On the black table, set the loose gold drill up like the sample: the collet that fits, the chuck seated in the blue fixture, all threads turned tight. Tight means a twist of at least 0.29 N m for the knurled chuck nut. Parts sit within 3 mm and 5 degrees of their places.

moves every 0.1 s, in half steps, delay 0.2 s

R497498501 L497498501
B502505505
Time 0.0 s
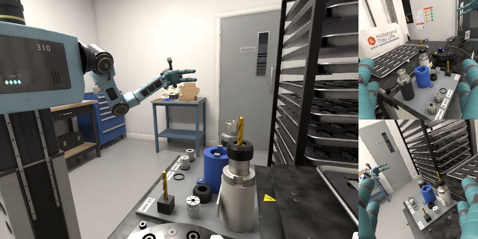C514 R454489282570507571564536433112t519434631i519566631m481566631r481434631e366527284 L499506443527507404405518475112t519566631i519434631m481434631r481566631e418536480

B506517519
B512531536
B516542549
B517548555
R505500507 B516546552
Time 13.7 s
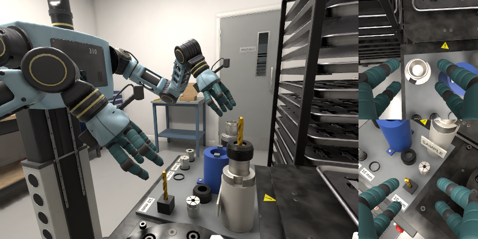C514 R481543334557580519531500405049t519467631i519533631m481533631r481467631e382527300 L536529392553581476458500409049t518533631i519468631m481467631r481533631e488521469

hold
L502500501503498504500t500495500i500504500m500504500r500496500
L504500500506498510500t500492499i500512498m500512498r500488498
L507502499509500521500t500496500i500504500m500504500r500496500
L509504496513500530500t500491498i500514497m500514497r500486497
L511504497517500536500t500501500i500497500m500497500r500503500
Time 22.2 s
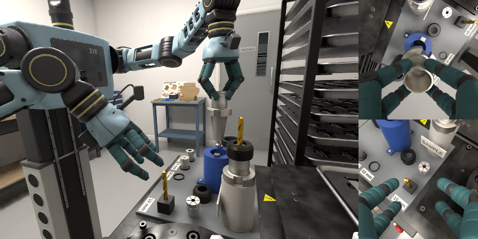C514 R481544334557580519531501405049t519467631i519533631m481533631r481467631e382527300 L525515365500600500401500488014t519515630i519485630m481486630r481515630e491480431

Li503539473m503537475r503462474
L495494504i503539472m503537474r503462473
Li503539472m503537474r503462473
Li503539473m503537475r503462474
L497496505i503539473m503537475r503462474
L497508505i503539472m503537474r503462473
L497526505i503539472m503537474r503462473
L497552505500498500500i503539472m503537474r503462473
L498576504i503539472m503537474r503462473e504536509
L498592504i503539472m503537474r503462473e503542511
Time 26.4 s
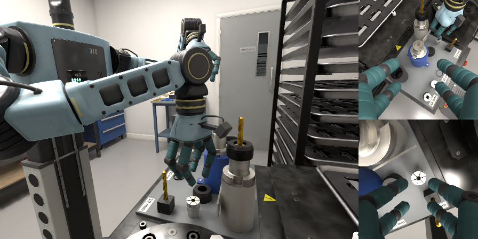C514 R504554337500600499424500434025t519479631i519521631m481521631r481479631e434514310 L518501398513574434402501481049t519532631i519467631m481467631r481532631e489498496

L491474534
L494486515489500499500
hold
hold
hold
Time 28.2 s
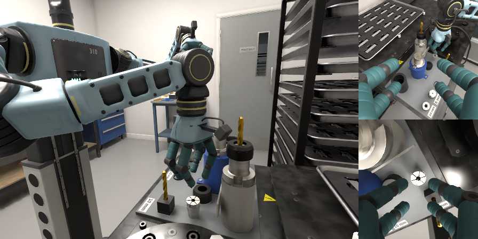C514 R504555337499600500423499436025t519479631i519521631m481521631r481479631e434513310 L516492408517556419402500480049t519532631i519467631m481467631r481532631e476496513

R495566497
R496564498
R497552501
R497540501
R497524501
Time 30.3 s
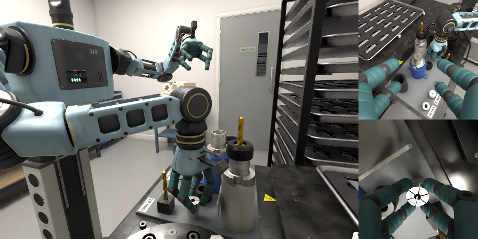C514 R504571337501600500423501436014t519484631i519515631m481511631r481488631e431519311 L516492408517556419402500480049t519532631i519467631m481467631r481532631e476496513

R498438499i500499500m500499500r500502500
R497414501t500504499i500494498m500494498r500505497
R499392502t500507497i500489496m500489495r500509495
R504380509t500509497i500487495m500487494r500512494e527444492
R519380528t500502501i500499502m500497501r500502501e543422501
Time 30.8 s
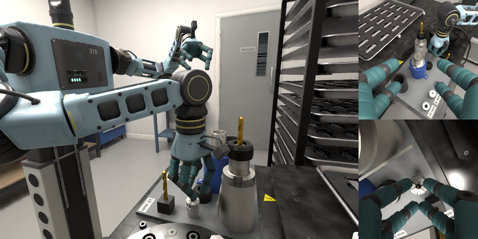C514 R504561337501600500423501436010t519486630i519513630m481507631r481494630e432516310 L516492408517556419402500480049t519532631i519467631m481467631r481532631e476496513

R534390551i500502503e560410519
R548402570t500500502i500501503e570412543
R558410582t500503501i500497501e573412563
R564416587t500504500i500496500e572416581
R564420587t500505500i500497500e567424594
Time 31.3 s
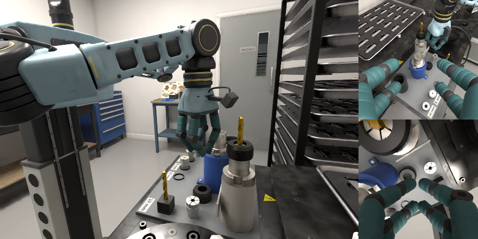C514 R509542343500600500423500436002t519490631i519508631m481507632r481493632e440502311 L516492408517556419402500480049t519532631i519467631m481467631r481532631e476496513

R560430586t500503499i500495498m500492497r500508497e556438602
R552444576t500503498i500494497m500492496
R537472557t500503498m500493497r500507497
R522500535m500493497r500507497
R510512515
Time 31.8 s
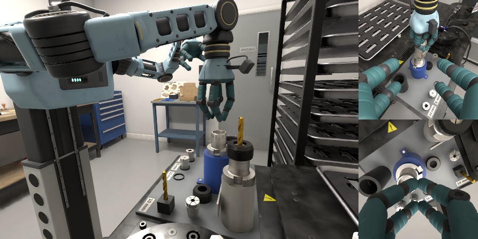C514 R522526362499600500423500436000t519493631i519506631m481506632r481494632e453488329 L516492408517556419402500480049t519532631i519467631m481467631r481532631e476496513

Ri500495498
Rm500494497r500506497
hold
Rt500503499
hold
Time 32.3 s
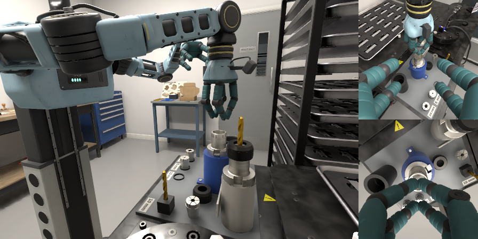C514 R525527365500600500423500436000t519493631i519506631m481506632r481494632e455487335 L516492408517556419402500480049t519532631i519467631m481467631r481532631e476496513

R495500497t500502499i500496498m500495497r500505497
R488504489t500498499i500501499m500500498r500500498
R477510476t500491500i500510500m500509499r500490499
R461522454t500486500i500515500m500516500r500484500
R447536434i500514500
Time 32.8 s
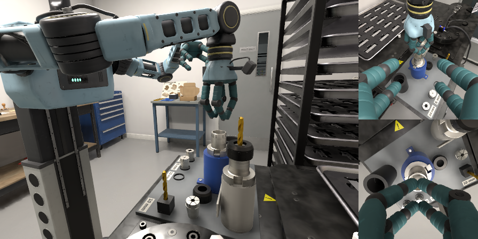C514 R524528364500600500423500436000t519491631i519507631m481507631r481493631e455487334 L516492408517556419402500480049t519532631i519467631m481467631r481532631e476496513

R434548416m500509500
R425558404i500504500
R421564399m500501500r500499500
R422568400
R437578420
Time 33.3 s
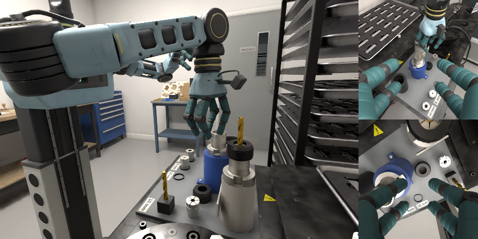C514 R514536350501600500423501436027t519478631i519521631m481522631r481478631e447494318 L516492408517556419402500480049t519532631i519467631m481467631r481532631e476496513

R454588443t500501500i500499500m500499500r500501500
R473582469
R485566485
R494540494
hold
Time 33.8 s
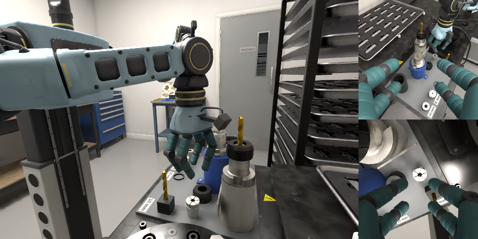C514 R504550338501600500423501436026t519479631i519521631m481522631r481478631e435502305 L516492408517556419402500480049t519532631i519467631m481467631r481532631e476496513

hold
hold
hold
R497510501
R497524501
R496544500499500502500
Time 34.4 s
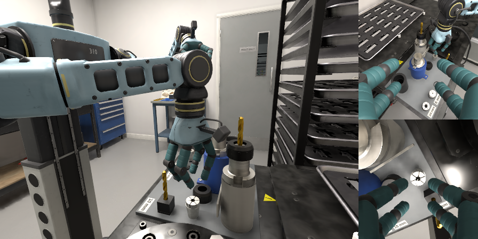C514 R504555337500600500423500436025t519479631i519521631m481521631r481479631e434504305 L516492408517556419402500480049t519532631i519467631m481467631r481532631e476496513

R496560498
R496566498
R498562499
R496552500
R497540501
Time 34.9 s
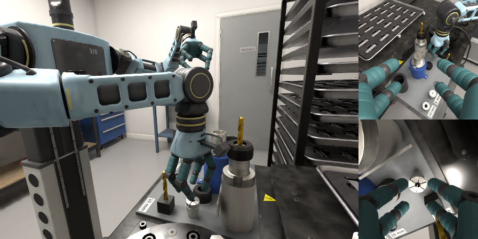C514 R504564337499600500423499436025t519479631i519521631m481521631r481479631e434507306 L516492408517556419402500480049t519532631i519467631m481467631r481532631e476496513

R497524501
hold
R496504498
hold
hold
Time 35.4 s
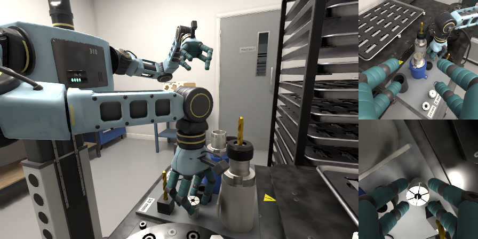C514 R504571337499600500423499436025t519479631i519521631m481521631r481479631e434510307 L516492408517556419402500480049t519532631i519467631m481467631r481532631e476496513

hold
Rt500504500i500496500m500495500r500505500
hold
Rt500504500i500496500m500495500r500505500
Rt500504500i500496500m500495500r500505500
Rt500504500i500496500m500495500r500505500
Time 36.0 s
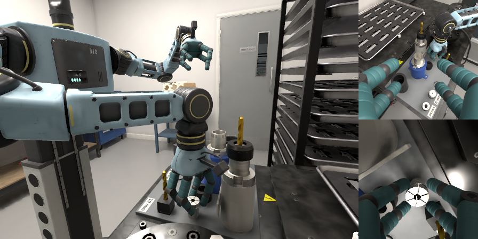C514 R503572337499600500423499436020t519482631i519518631m481518631r481482631e433510307 L516492408517556419402500480049t519532631i519467631m481467631r481532631e476496513

Rt500499500i500496500m500495500r500505500
Ri500496500m500495500r500505500
Ri500501500m500495500r500505500
Rm500495500r500506500
Rm500499500r500507499
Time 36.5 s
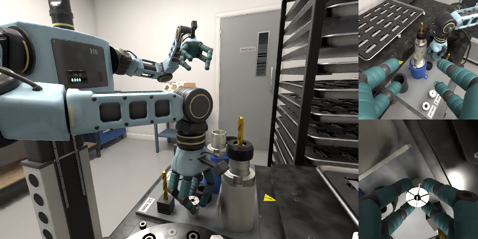C514 R504572337499600500423499436014t519484631i519514631m481511631r481488631e433510307 L516492408517556419402500480049t519532631i519467631m481467631r481532631e476496513

Rt500502500i500496499m500497499r500504498
Rt500506498i500490496m500491495r500509495
Rt500510497i500484494m500485493r500514493
Rt500506497i500489496m500490495r500510495
R497496501t500505498
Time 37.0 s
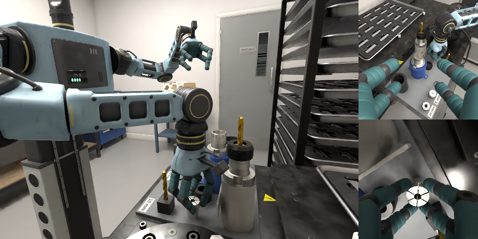C514 R503572337499600500423499436013t519484631i519514631m481508631r481493631e433510307 L516492408517556419402500480049t519532631i519467631m481467631r481532631e476496513

R497484501
R497466501
R497438501
R497412501
R501388503t500506498i500488495m500490495r500511495
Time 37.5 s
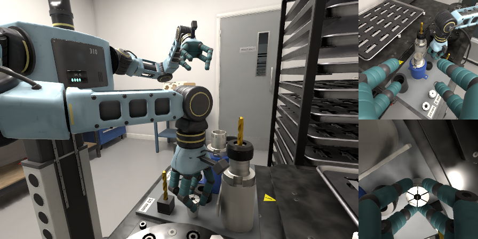C514 R504570337499600500423499436011t519486630i519513630m481506630r481494630e433509307 L516492408517556419402500480049t519532631i519467631m481467631r481532631e476496513

R507376508t500507498i500487495m500489495r500512494
R520378529500500500500t499508497i500485494m500487493r500514493
R536388551
R550400571
R559410583r500513493
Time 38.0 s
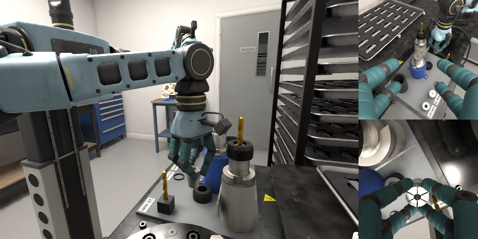C514 R505550339500600500423500436010t519486630i519512630m481506630r481494630e436502306 L516492408517556419402500480049t519532631i519467631m481467631r481532631e476496513

R563416589
R565420590499500497500
R560430586
R553444577
R537474557
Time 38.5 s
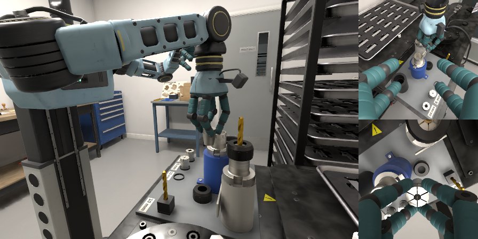C514 R517532354499600500423499436010t519486630i519512630m481505630r481494630e449492321 L516492408517556419402500480049t519532631i519467631m481467631r481532631e476496513

R522500535
R509510516
hold
hold
hold
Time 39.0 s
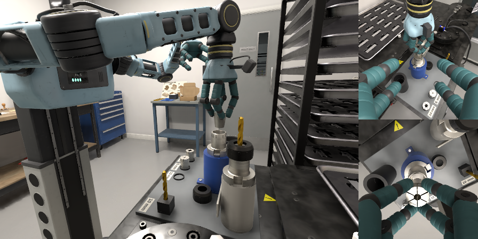C514 R524527365500600499423499436010t519486630i519512630m481505630r481494630e455486335 L516492408517556419402500480049t519532631i519467631m481467631r481532631e476496513

hold
R494514499
R493530496
R493542496
R496546495
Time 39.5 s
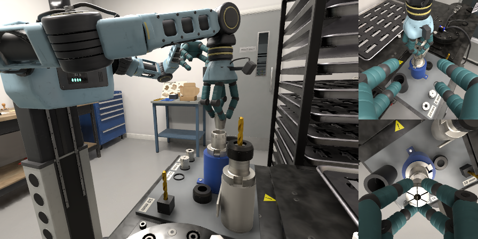C514 R525528365500600500423500436010t519486630i519512630m481505630r481494630e455487335 L516492408517556419402500480049t519532631i519467631m481467631r481532631e476496513

R495540497
R496530500
R496518500r500512494
hold
hold
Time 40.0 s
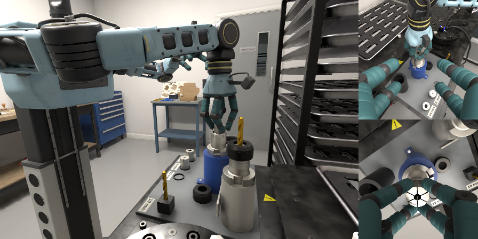C514 R524536365500600499423500436009t519486630i519512630m481505630r481494630e454491334 L516492408517556419402500480049t519532631i519467631m481467631r481532631e476496513

hold
R496498498
hold
hold
hold
hold
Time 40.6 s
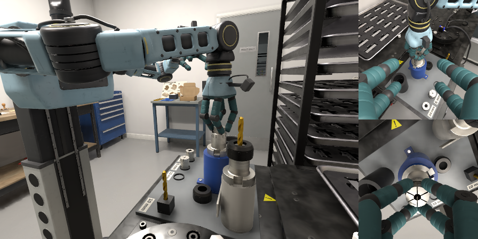C514 R524537365500600500423500436009t519486630i519512630m481505630r481494630e454491333 L516492408517556419402500480049t519532631i519467631m481467631r481532631e476496513

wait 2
Rm500488493
Rm500489494r500510495
R496500498t500504499i500493497m500495498r500504498
R496504498t500499500i500501500m500502500r500498500
Rt500498500i500502500m500504500r500496500
R498504499t500496500i500504500m500506500r500494500
R498500499499496497500t500493500i500507500m500514501r500485501
R498494499497488496500t500491501i500508500m500516502r500483502
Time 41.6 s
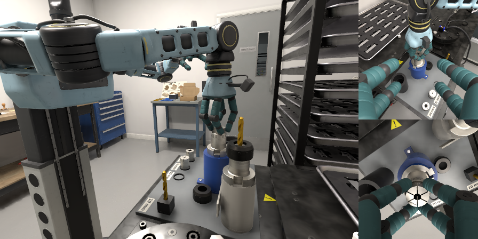C514 R524537365500600500423500436014t519484630i519514631m481507629r481492629e454491333 L516492408517556419402500480049t519532631i519467631m481467631r481532631e476496513

R496482498493476492500t500497501i500505500m500515502r500483502
R496470500489464487500t500501500i500502500m500505501r500493501
R488464498486454483500t500503500r500500501
R478464490484444480500m500498500r500504500
R460478478484440475500
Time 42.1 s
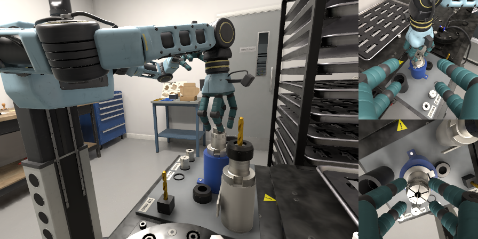C514 R524535365505600496432501427027t519478631i519521631m481523631r481475631e454490332 L516492408517556419402500480049t519532631i519467631m481467631r481532631e476496513

R438498464485438473500
R415520451488438473500
R399532442490438469500
R391540438492438468500
R386542437495438468500
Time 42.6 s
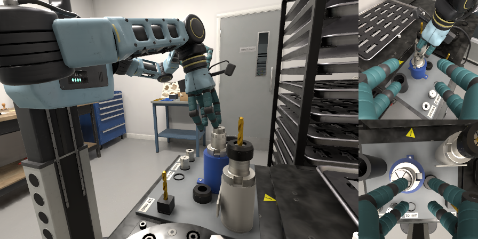C514 R516533359526596492467501406026t519479631i519521631m481522631r481479631e446491316 L516492408517556419402500480049t519532631i519467631m481467631r481532631e476496513

R386544437497438469500
R386544437499438468500
R394544440501442469500
R405548445505446471500
R425548459504458477500
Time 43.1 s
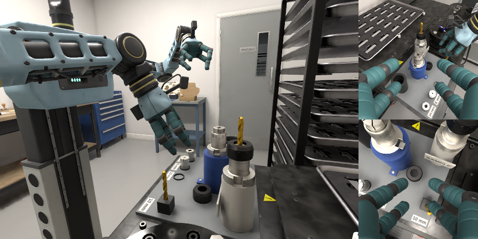C514 R495541347549587505508501400026t519479631i519521631m481521631r481479631e418496292 L516492408517556419402500480049t519532631i519467631m481467631r481532631e476496513

R451546473503474486500
R474536486502486492500
hold
R494512499
R496504500
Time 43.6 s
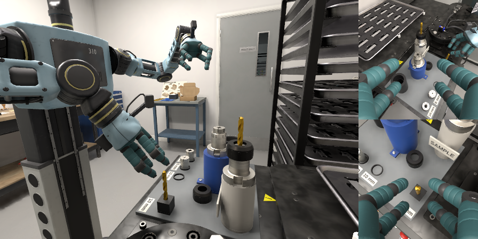C514 R484549341557580518531500405026t519479631i519521631m481521631r481479631e393496285 L516492408517556419402500480049t519532631i519467631m481467631r481532631e476497513

hold
hold
R497502501t500501500m500499500r500501500
R499510502t500502499i500497499m500496499r500504499
R499524502t500506499i500492498m500491498r500509498
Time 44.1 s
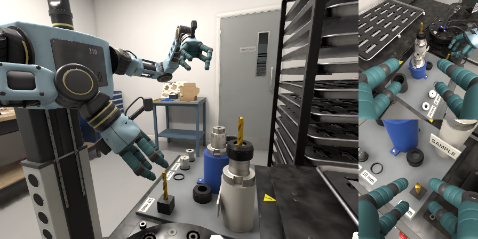C514 R483550341557580519531500405026t519479631i519521631m481521631r481479631e391496285 L516492408517556419402500480049t519532631i519467631m481467631r481532631e476497513

R499542502t500501500i500498500m500498500r500503500
R497558501t500505499i500493498m500493498r500507498
R497562501t500498501i500502501m500503501r500496501
R497560501r500496501
R497550501
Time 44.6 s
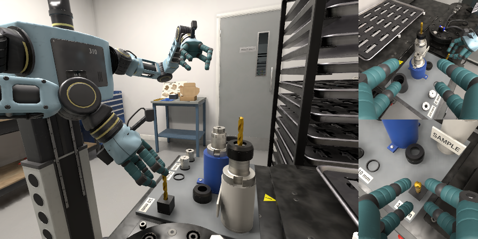C514 R484557341557580519531500405015t519484630i519515629m481515630r481486630e392498285 L516492408517556419402500480049t519532631i519467631m481467631r481532631e476497513

R497538501i500502501
R497524501
R497512501
hold
hold
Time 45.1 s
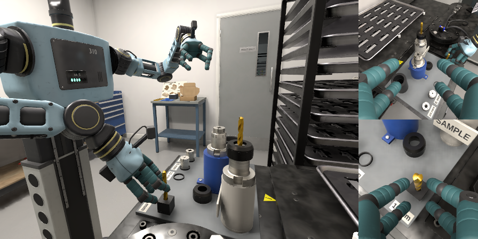C514 R484565341557580519531500405021t519481631i519519631m481518631r481481631e393502286 L516492408517556419402500480049t519532631i519467631m481467631r481532631e476497513

hold
Rt500505500i500495500m500495500r500505500
hold
Rt500506500i500495500r500505500
Rt500505500i500495500m500495500r500505500
Rt500505500i500495500m500495500r500505500
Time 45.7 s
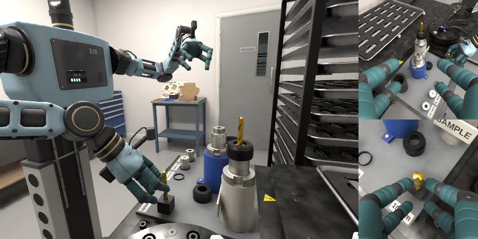C514 R484566341557580519531500405014t519485631i519516631m481516631r481484631e393502286 L516492408517556419402500480049t519532631i519467631m481467631r481532631e476497513

Rt500506500i500495500r500505500
Rt500501500i500500499m500495500r500505500
Ri500500499m500495500r500505500
Rm500495500r500505500
Rt500505498i500494498m500497498r500504498
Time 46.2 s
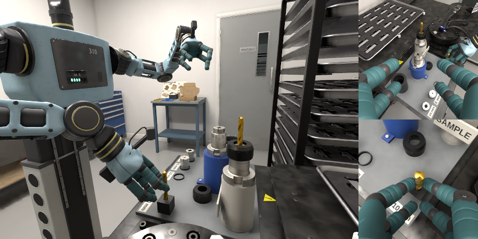C514 R484566341557580519531500405007t519490632i519513632m481509631r481492631e393502286 L516492408517556419402500480049t519532631i519467631m481467631r481532631e476497513

Rt500511496i500486495m500489494r500511494
Rt500516493i500478490m500481489r500519489
Rt500516492i500477488m500480488r500520488
Ri500476488
Rm500481489
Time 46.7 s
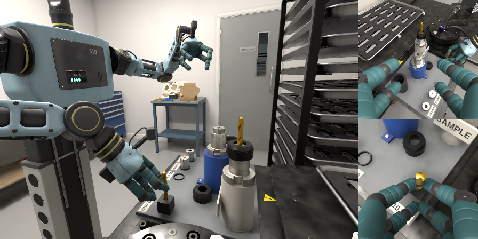C514 R484566341557580519531500405003t519492631i519512631m481506630r481495630e393502286 L516492408517556419402500480049t519532631i519467631m481467631r481532631e476497513

hold
R498496499
R498484499
R499464502
R503436504
R511410508
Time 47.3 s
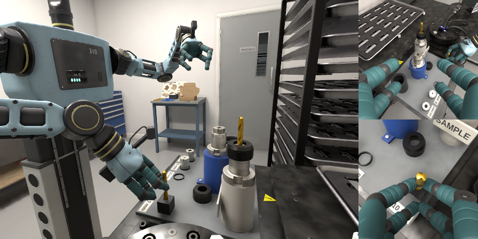C514 R484565341557580519531500405003t519493631i519512631m481506630r481495630e393502286 L516492408517556419402500480049t519532631i519467631m481467631r481532631e476497513

R529396518500498500500
R549390531498496499500
R569394545e589488512
R583400552500496500500e606486519
R587404557501496498500
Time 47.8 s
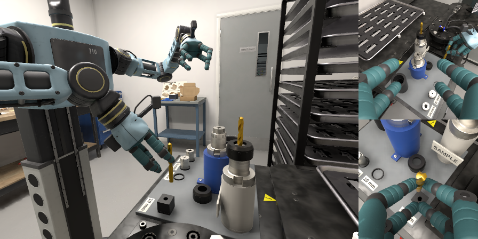C514 R489547344557580519532500405003t519493631i519512631m481506630r481495630e396498286 L516492408517556419402500480049t519532631i519467631m481467631r481532631e476497513

R589404558501496498500 L497500501
R588404560
R589406558499496497500
R586414556
R577426551499496497500
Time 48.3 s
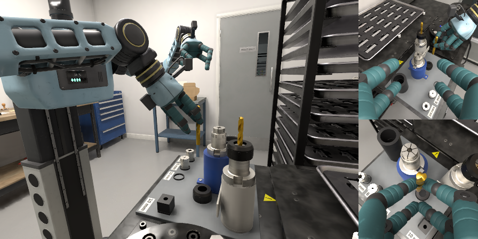C514 R507529355556580521534500406003t519493631i519512631m481506630r481495630e417495291 L516492408517556419402500480049t519532631i519467631m481467631r481532631e476496513

R558460539
R537492525
R517510511
R505510503501500498500t500514493
hold
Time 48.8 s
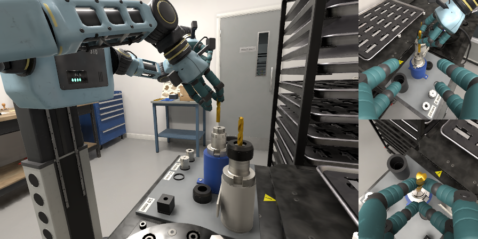C514 R520520363556580521536499407003t519493631i519512631m481506630r481495630e433491300 L516492408517556419402500480049t519532631i519467631m481467631r481532631e476496513

hold
hold
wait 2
R495500497
R495504497
R495508497
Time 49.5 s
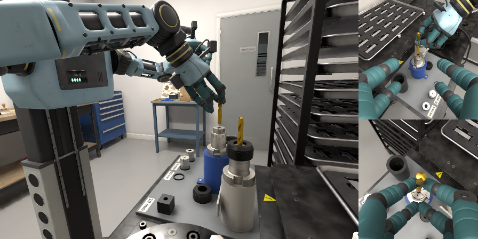C514 R520521363556580522536500407003t519493631i519512631m481506630r481495630e433491301 L516492408517556419402500480049t519532631i519467631m481467631r481532631e476496513

R496510500
R496512500
R498512499
R498514499
R498514499
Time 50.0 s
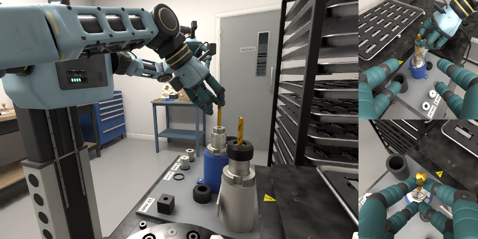C514 R520522363556580522536500407003t519493631i519512631m481506630r481495630e433492301 L516492408517556419402500480049t519532631i519467631m481467631r481532631e476496513

R496514500
R496514500
R496514498
R496514498
R498514499
